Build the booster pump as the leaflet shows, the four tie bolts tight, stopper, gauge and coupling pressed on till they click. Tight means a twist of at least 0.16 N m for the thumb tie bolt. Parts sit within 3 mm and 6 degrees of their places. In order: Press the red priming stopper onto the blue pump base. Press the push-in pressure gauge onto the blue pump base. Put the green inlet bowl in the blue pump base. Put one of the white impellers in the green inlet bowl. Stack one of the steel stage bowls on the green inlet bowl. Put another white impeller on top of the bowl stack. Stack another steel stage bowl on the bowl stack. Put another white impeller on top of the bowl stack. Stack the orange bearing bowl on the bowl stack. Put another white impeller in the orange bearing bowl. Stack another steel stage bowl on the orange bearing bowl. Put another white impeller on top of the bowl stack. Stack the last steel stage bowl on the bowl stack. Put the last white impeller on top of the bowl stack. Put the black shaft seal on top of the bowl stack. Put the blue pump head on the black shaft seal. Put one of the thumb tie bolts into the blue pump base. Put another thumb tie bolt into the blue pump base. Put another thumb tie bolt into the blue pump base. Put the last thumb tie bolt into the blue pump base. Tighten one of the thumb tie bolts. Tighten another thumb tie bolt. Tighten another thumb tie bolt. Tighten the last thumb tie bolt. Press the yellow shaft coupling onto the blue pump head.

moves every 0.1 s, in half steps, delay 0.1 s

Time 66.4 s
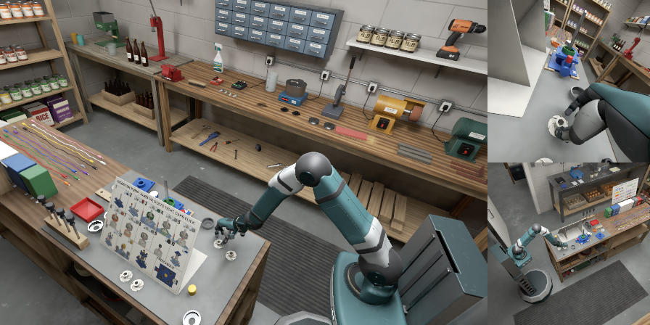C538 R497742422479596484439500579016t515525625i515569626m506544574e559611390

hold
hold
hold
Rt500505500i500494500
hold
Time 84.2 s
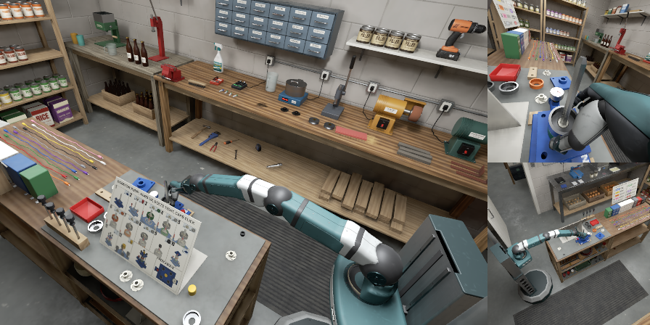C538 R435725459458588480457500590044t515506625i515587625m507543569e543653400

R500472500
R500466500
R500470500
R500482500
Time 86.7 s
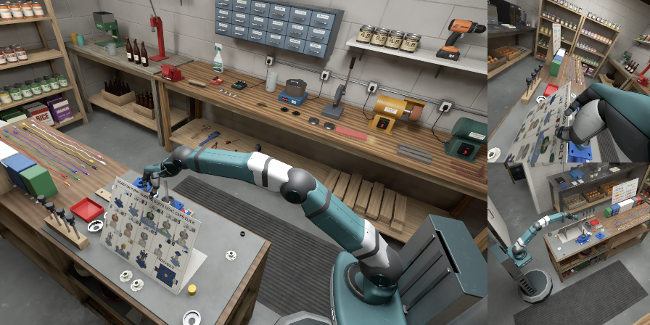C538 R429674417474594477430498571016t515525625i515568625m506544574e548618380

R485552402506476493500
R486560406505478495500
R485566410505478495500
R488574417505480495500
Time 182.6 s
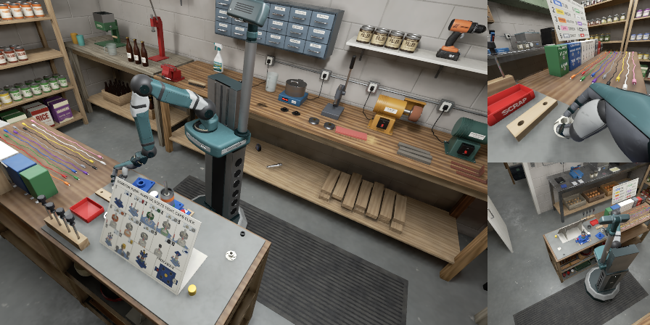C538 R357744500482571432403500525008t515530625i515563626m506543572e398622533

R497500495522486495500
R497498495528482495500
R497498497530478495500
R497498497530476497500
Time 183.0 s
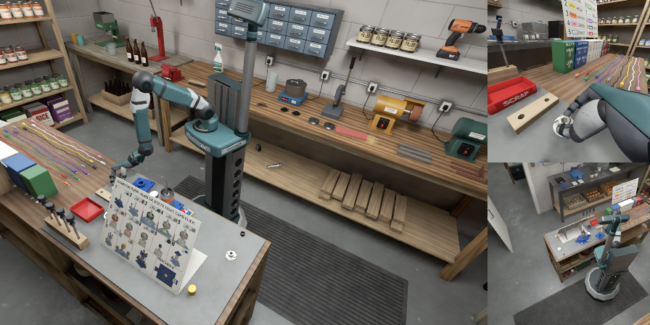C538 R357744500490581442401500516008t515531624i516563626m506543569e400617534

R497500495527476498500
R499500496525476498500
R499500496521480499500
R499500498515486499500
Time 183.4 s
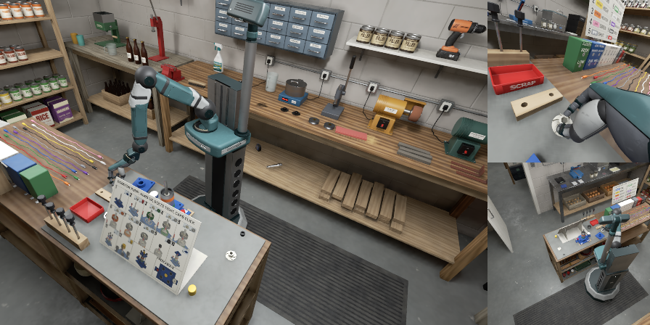C538 R357744500500591459400499499008t515531624i516563626m506543569e403613535

hold
R498502500502498500500
hold
R500502500
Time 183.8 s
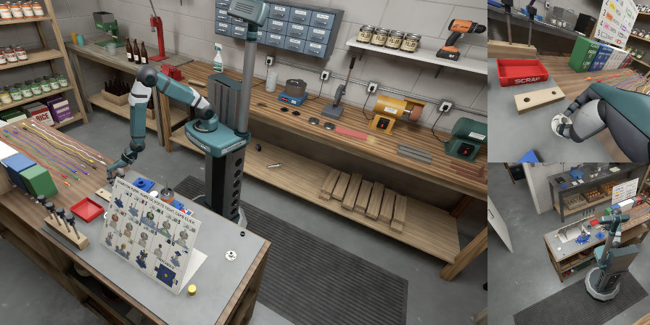C538 R357744500502594465400500492008t515531624i516563626m506543569e404612535

R500498500t501505499i500494498
R502480499t501507499i500492498m500501498
R509458496500498500500t501508498m500500497
R535444484500494500500
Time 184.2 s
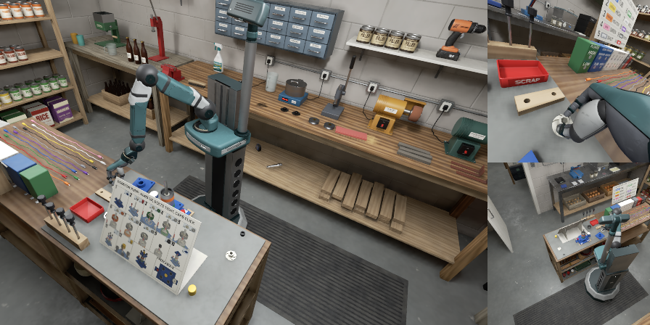C538 R357742499502594465400500492008t515531624i515562625m506544568e405610536

R559440469498490500500m500500497
R574440459496486499500
R579442454496484499500
R581444454496484499500i501492497m500501498
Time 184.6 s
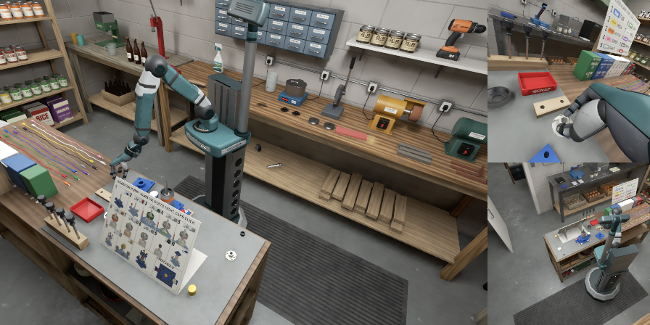C538 R368729494505593464401499486007t515532624i515563626m506544565e417599537

R581442454496484499500
R582442452497482497500
R584442451497482497500
R584442451495482497500
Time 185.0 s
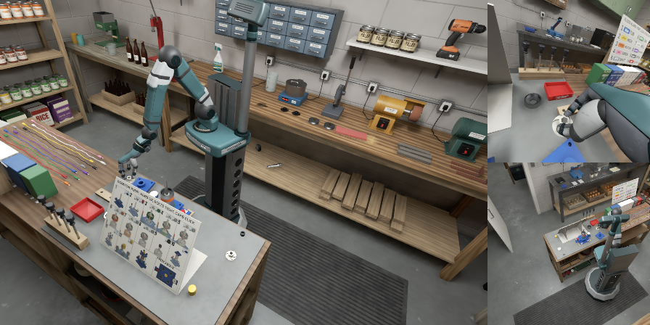C538 R384716486510592462403499474008t515531624i515563625m506545563e432590540

R584442451494480499500
R584442451496480499500
R584440451497480497500
R584442453497480497500
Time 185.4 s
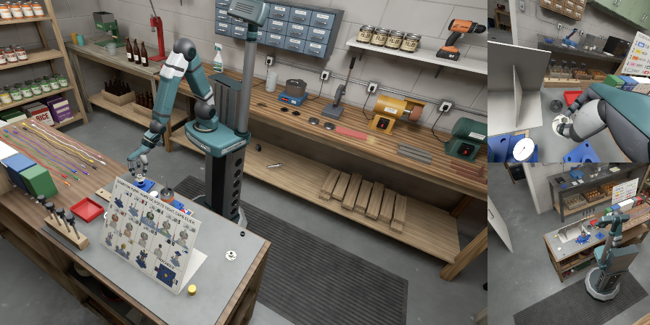C538 R401704476515591461408499461008t515531624i515563625m506545563e446583546

R586440451497480497500
R586440451497480497500
R584442451497480497500
R584452453497480497500
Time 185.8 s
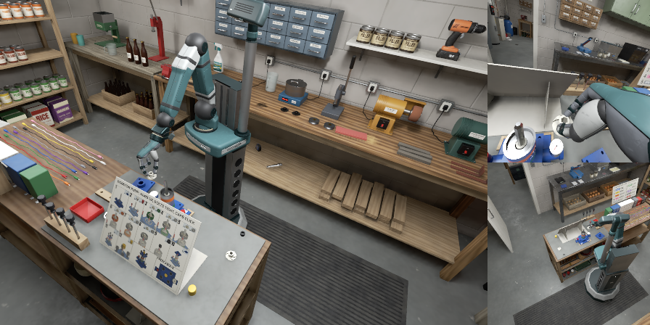C538 R418691467522590462415499448008t515531624i515563625m506545563e456579556

R579466456497482495500
R553500470497488497500
R527528484
R510528492
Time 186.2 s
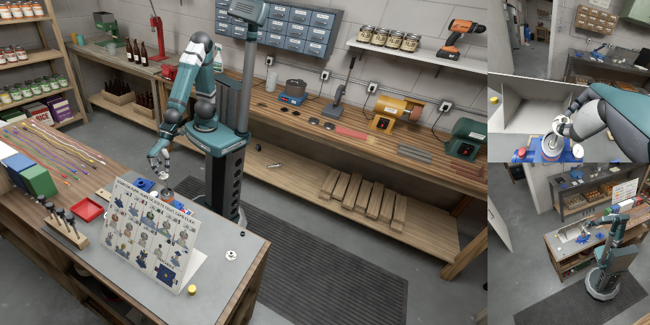C538 R432684460528589463421499438008t515531624i515563625m506545563e460579559

hold
hold
R502502500
hold
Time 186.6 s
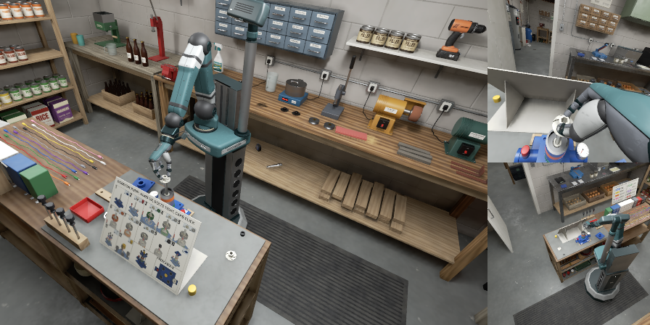C538 R434687459529588463422500438008t515531624i515563625m506545563e459579556

R500506502495506495500
R501508504490512491500
R501510504491510494500
R500512502
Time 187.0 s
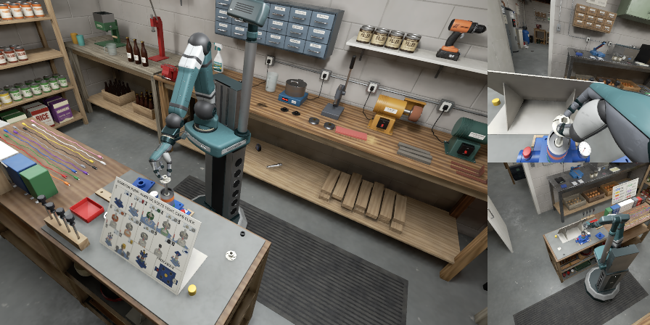C538 R434688459530586459419500441008t515531624i515563625m506545563e459579555

R500514500
R500514500
R500514500
R500516502
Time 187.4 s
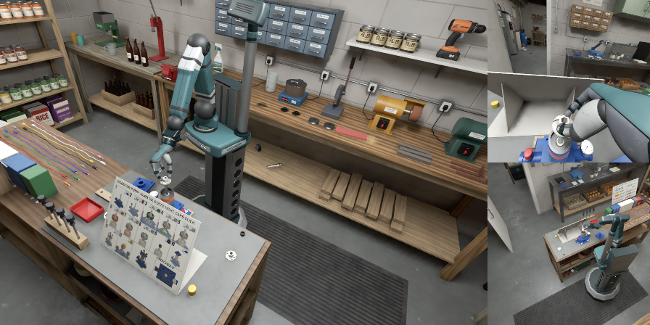C538 R434690459531585457418500442008t515531624i515563625m506545563e458579553

R500516502
R500510500
R502506500
hold
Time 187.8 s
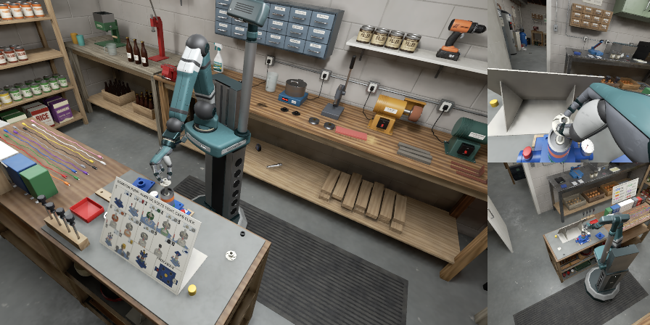C538 R434692459530585457418500442008t515532624i515563625m506545563e457580551

hold
R500522500
R500542500
R500558500
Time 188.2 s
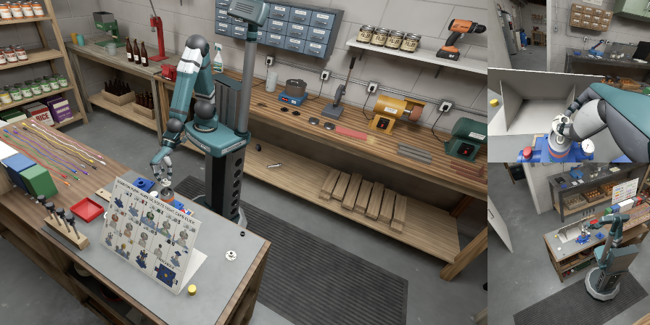C538 R434693459530585457418500442007t516532624i515563625m506545563e457580549

R500560500
R501548502
R500534502
R500522502
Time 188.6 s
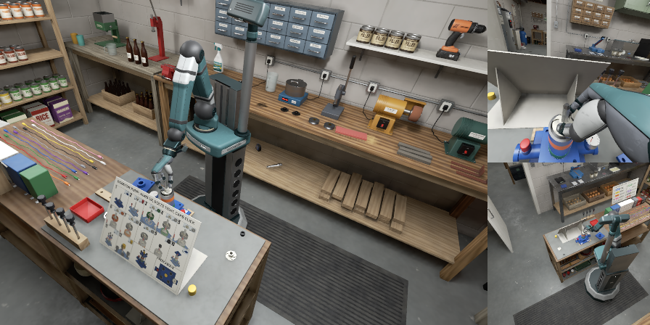C538 R434705459531585457418500442007t516532624i515563625m506545563e453584538

R500516500
hold
hold
hold
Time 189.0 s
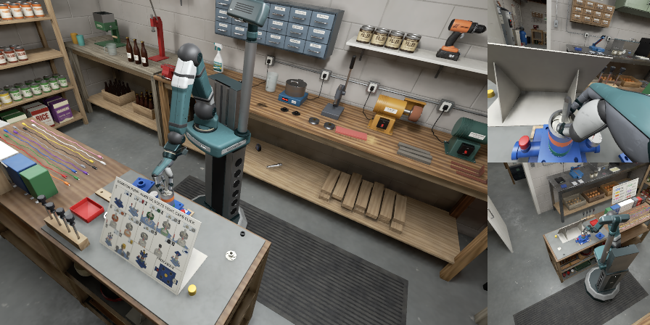C538 R434708459531585457418500442007t516532624i515563625m506545563e451586535

Rt500503499i501496499
Rt501500500i500499500
Rt500498500i500502500
Rt500498500i500503500
Rt500498500
Ri500501500
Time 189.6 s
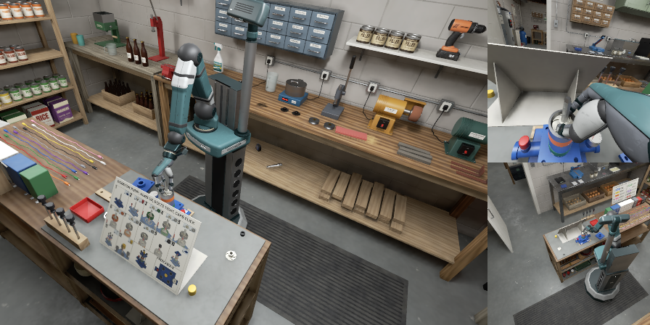C538 R434708459530585457418500442011t516530624i515565625m506545563e451586535

R500494500t500498500m500499505
R500480500m500498507
R500472500t499498500m500499505
R501470502
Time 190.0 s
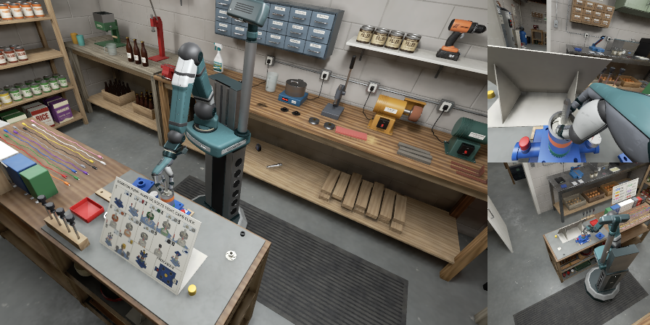C538 R434706459530585457418500442012t516528624i515567625m506543567e452585537

R500478500m500500502
R500490500
Rm500500502
Rm500500502
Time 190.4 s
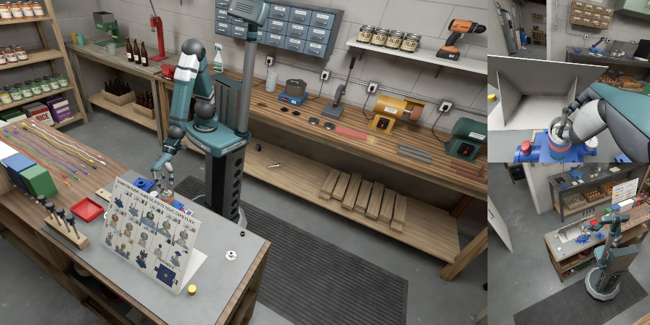C538 R434701459530585457418500442013t515527624i515567625m506543570e454583542

Rm500500502
R500490500t500488500i500513500m500500502
R500470500t500476500i500524500m500500502
R488452505500504500500t500479500i500521500
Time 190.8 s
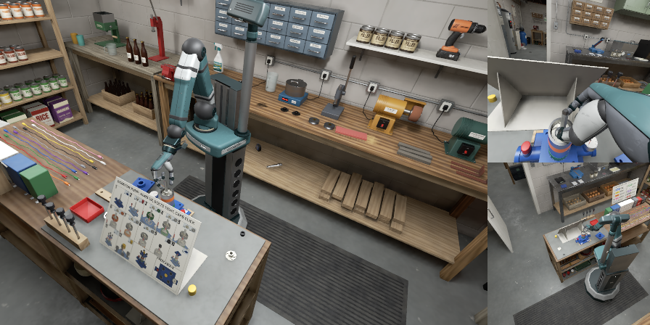C538 R434699459530585457418500442023t515521624i515574626m506543572e454582543

R468446515500508500500m500501502
R447472524502514500500
R431516530502518500500
R420552532501520502500
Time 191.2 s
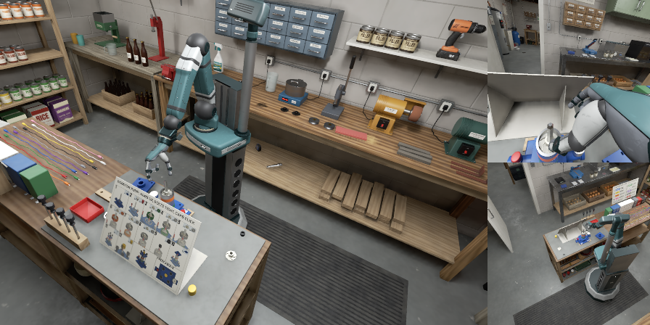C538 R426691463527585455414500449049t515504624i515590626m506544574e457580553

R416564533501520502500
R417566529504520501500
R414568522504518501500
R413570509503516503500
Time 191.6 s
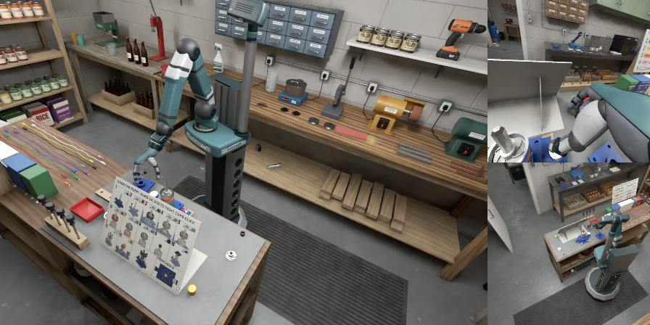C538 R409703468520586453408501461049t515503624i515590626m506544574e448583544

R414570499501514502500
R415570487501512502500
R417568477503508503500
R419568468503506503500
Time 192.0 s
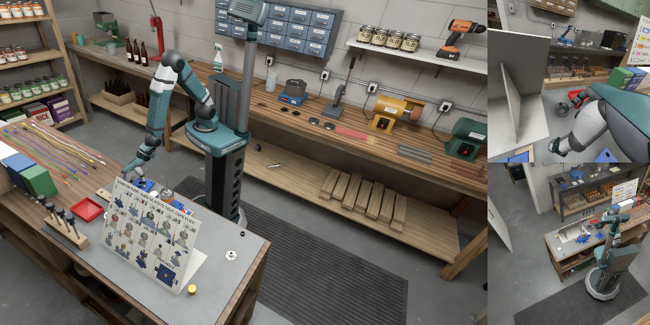C538 R392718466515587453405500470049t515503624i515590626m506544574e434592531

R421566460
R426564457501504502500
R428562457
R442554467502502500500
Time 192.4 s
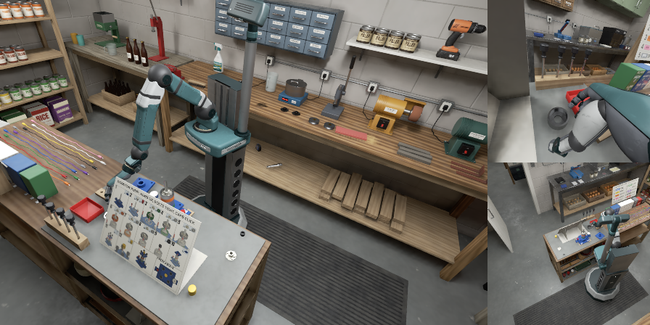C538 R376731457513588454404500472049t515503624i515590626m506544574e422606521

R462546480
R480534491
hold
R498506501
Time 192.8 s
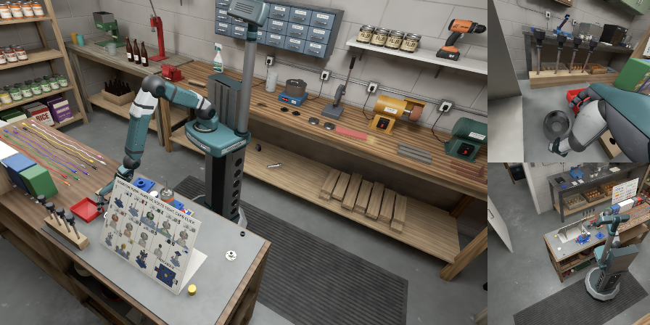C538 R370739453513588455404500473049t515503624i515590626m506544574e416615516

hold
hold
R501514494
R503526488500498500500
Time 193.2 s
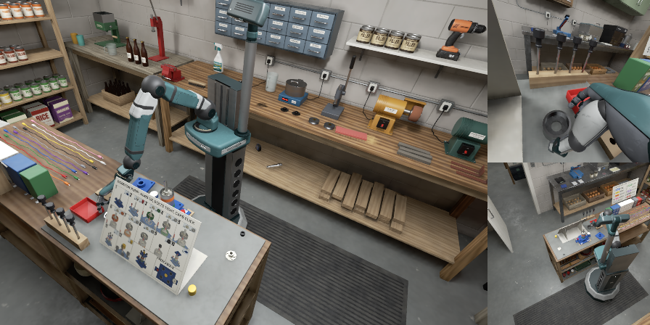C538 R369739453513588455404500473049t515503624i515590626m506544574e416616516

R504530484
R503528486500498500500
R502518492
hold
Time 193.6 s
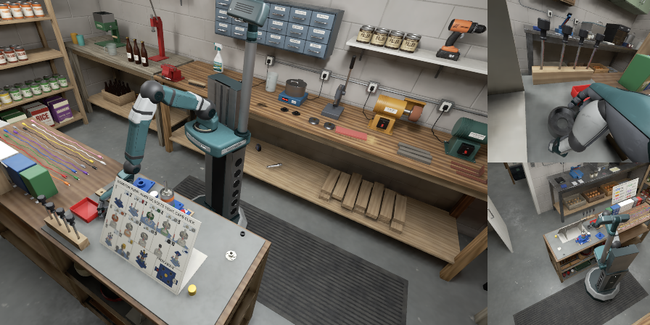C538 R370745450514588455404500471049t515503624i515590626m506544574e414621513

hold
hold
Rt500512500i500489500
hold
Rt500501500i500500499
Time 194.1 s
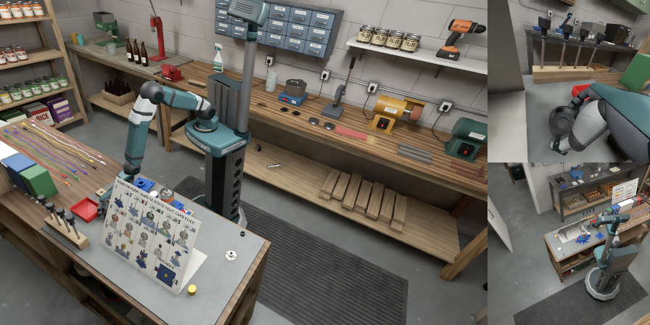C538 R370745450514588455404500471040t515509624i515584626m506544574e414621513

Rt500504500i500498500m500500499
Rt500508500i500493500m500500497
Rt501512499i501489499
Ri501491499m500500497
